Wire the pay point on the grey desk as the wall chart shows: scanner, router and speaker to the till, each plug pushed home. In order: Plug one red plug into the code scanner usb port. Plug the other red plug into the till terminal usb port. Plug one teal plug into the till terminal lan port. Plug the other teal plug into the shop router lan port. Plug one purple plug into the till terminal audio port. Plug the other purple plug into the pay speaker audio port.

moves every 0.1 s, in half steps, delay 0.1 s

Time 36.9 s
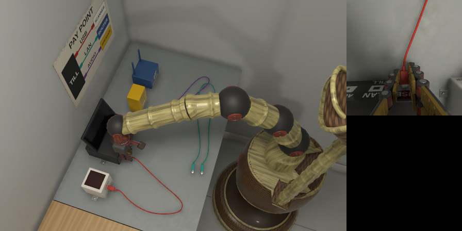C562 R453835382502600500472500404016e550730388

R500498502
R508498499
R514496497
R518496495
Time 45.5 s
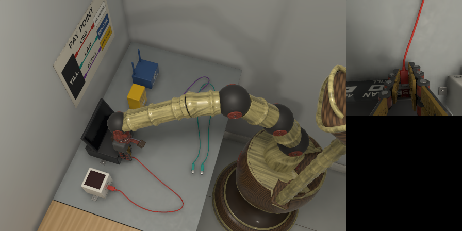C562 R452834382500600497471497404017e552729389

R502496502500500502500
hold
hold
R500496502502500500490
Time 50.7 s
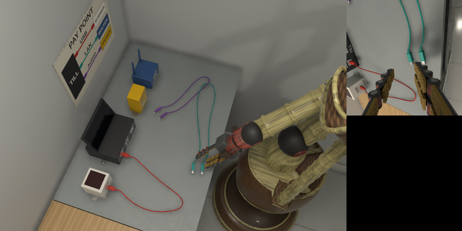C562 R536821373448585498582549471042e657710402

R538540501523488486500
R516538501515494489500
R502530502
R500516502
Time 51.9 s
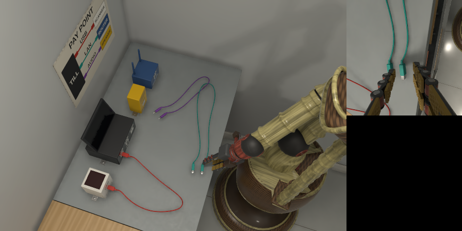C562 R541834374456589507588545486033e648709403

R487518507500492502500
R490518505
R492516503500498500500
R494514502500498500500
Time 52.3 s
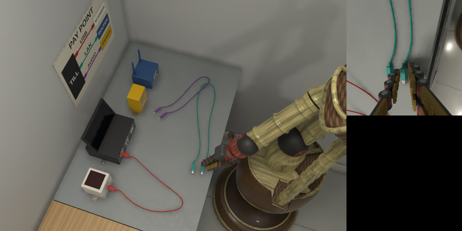C562 R537839375455589505589545490017e643709399

R498512502
R500512502
R498506502500500500500
R496502502500500498500
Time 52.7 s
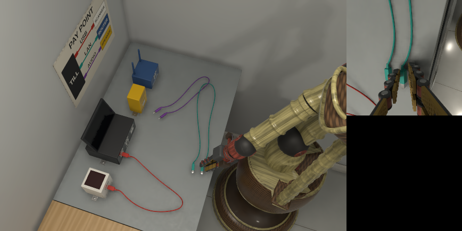C562 R536842375455589504589545491017e640709397

R492502503499500492500
R490502503499500486500
R490502503499500482500
R492502503498500478500
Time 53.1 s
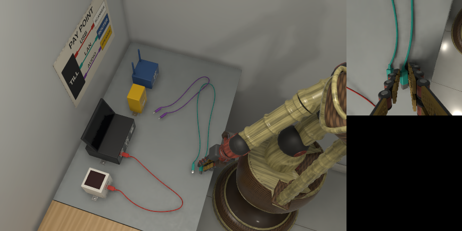C562 R534842375461592504591539491017e635707395

R494502504498500474500
R494500504498500472500
R494500502496500470500
R496498502496500470500
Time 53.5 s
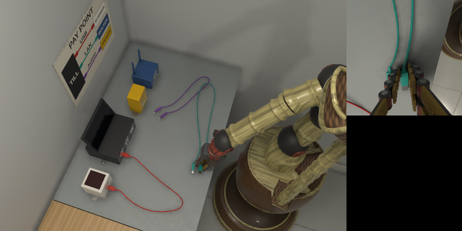C562 R532843375480598502597520490017e623704392

R496498502498500474500
R498498502498500478500
R500498500499500486500
hold
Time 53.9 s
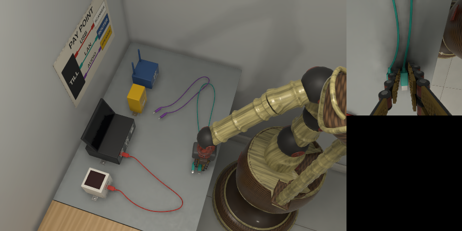C562 R531843375499600500599501490017e611705390

hold
hold
hold
R502498502
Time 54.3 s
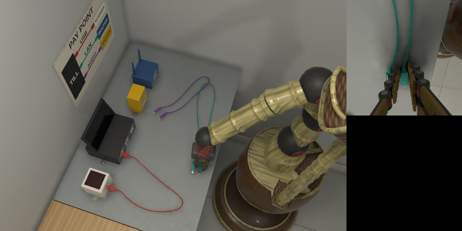C562 R531843375500600500599500490017e609705389

R502498502498500500496
hold
hold
hold
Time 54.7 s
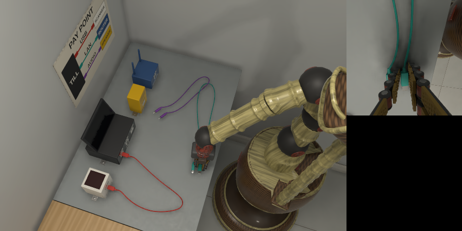C562 R531843375500600499599500490017e609705389

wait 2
R504498500
R504500500
R502504500
R502508502
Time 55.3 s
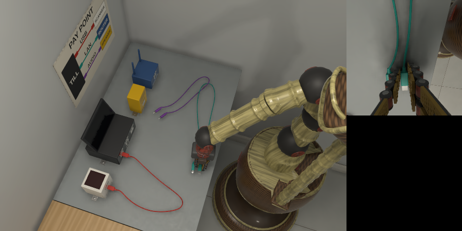C562 R531843375500600499599500490015e609705389

hold
hold
hold
R504506500502500500493
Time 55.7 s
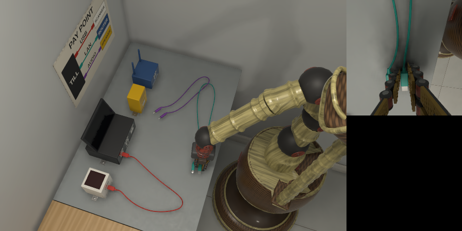C562 R531843375500600499599500490015e609705389

R504506500502500500493
R504506502500500500493
hold
hold
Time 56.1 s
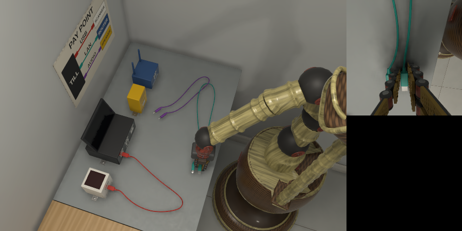C562 R531843375500600500599500490014e608705389

hold
hold
hold
R502492502500502504500
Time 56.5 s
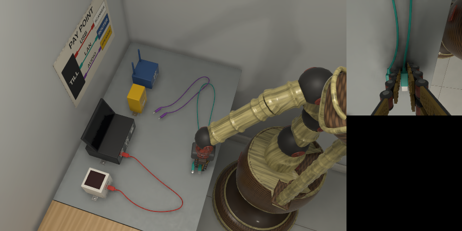C562 R531843375500600500599500490014e608705389

R498470502497506514500
R492446503494510528500
R488434505491518541500
R479436506486526549500
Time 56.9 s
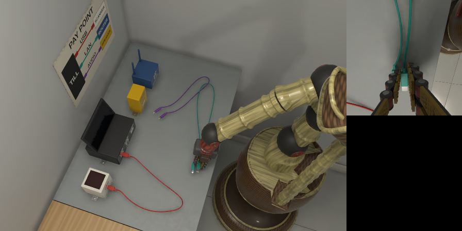C562 R529836376486599497598514484014e618704391

R469438508482530551500
R457442511480532547500
R447446514477538540500
R437452517474544530500
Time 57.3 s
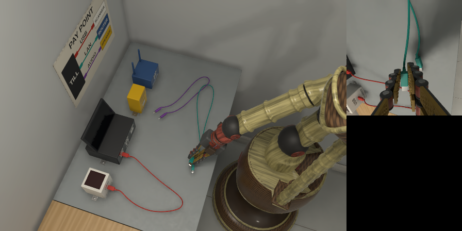C562 R521824377451587492581542459014e639705394

R428458521471548518500
R424468524469550510500
R422478524468550504500
R422486526466550501500
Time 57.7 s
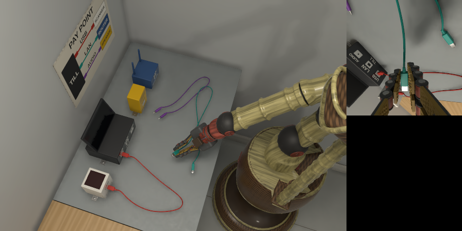C562 R505817381439579495555537425014e636705393

R422492526466550501500
R422500526466550499500
R422510524466550495500
R424518524469548486500
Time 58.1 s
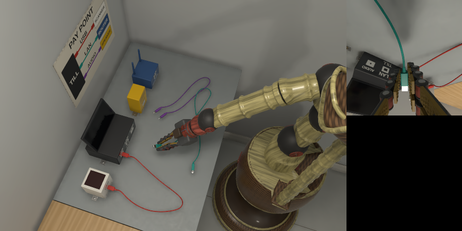C562 R488816386438579498523515404014e620704392

R430524523474544472500
R440528520481538462500
R449532516485534455500
R457532515490530451500
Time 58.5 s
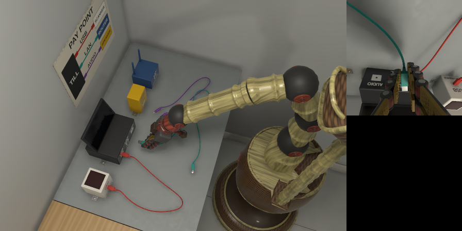C562 R473823391458591500492496400014e597707392

R463534513494526447500
R471536512495520454500
R479534510499512464500
R487526507499506480500
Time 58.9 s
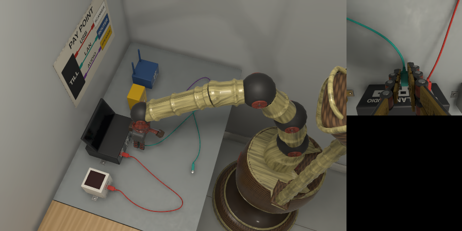C562 R465831393493600500473499404014e569717393

R492518503501504492500
R496510504
R500504502
hold
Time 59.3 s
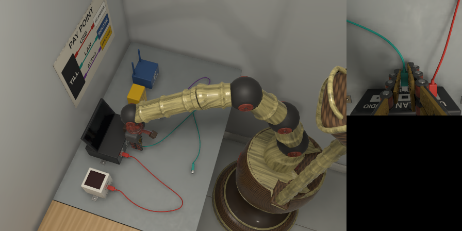C562 R463835394500600501471501404014e560723393

hold
R492496503
R481496507500498500500
R481496509
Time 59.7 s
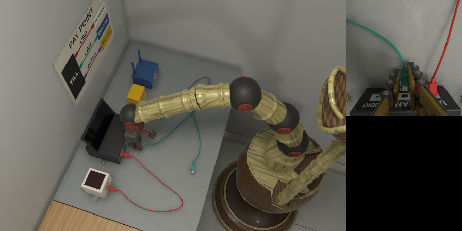C562 R461835394500600501471501404014e559724393

R487496507
R494494504
R496494502
R496498504
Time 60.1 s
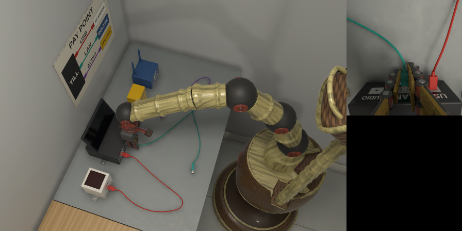C562 R458835395500600501472501404014e557726394

R494496504
R496496502
hold
R498496502
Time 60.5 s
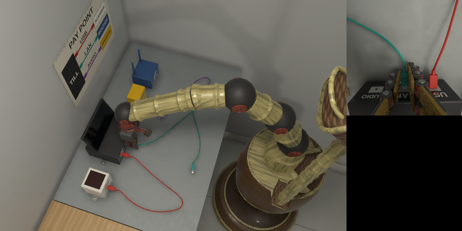C562 R458835396501600501472501404014e555726394

hold
hold
R494496504
R488496505
R486496505
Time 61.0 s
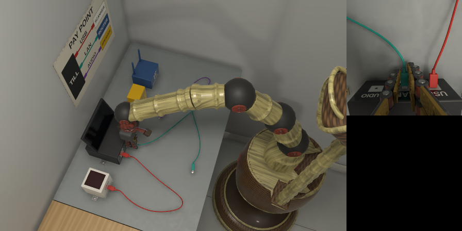C562 R457835396500600501472501404014e555727394

R481498507
hold
hold
R498496502
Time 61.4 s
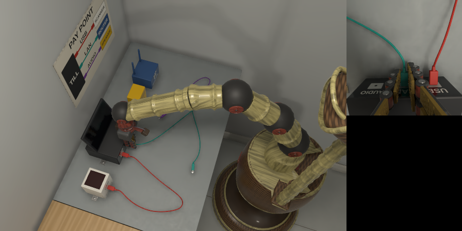C562 R455835396502600501472501404014e553729394

R502496500
hold
hold
R502496500500500500528
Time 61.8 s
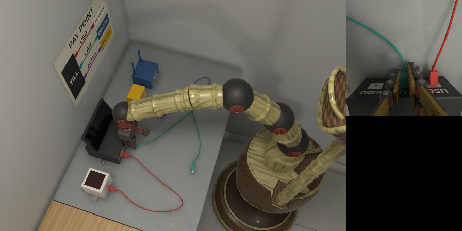C562 R456835396501600501472501404014e554728394

hold
hold
hold
hold
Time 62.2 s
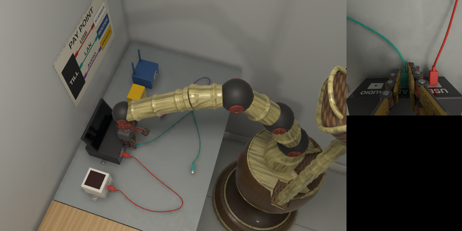C562 R456835396501600501472501404014e554728394

hold
hold
hold
hold
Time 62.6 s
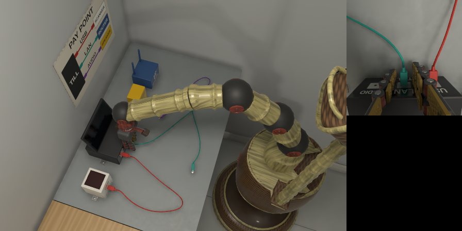C562 R455835396501600501472501404038e554728394

hold
R506492500500500502500
R518472497500500506500
R531450492499496512500
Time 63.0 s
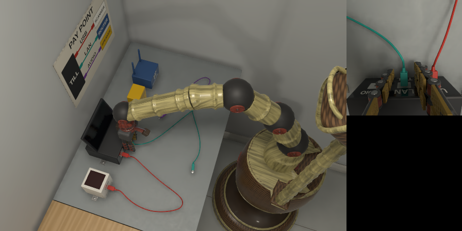C562 R456834396500600501472501404042e554727394

R539444491502488530500
R543454489503482546500
R547460487504476554500
R551464488508472555500
